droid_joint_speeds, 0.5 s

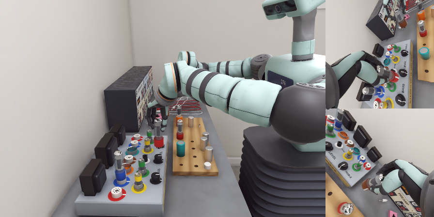R joints 77 50 -47 111 91 -111 96, 534 -105 205, -1 0 -100, 99 15 -1, 31, tips 13 16 104, 18 60 105, 3 59 105. L joints 89 68 -67 103 108 -65 31, 548 147 212, 0 -1 -100, -72 69 -1, 23, tips 13 -19 105, 18 -55 106, 3 -55 105. Torso joints 225. Base. Camera 496 746 494, 5 -94 -35, -100 -5 -3

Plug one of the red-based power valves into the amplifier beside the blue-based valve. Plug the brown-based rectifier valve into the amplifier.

[0.23, -0.16, -0.21, -0.20, 0.05, -0.24, 0.54, 0.80, 0.000, 0.000, 0.000, 0.000, 0.000, 0.000, 0.000, 0.000, 0.000, 0.00, 0.00, 0.00, 0.00, 0.00, -0.01, -0.01, 0.90, 0.000, 0.000, 0.000, 0.000, 0.000, 0.000, 0.000, 0.000, 0.000, 0.000, 0.000, 0.000, 0.000]
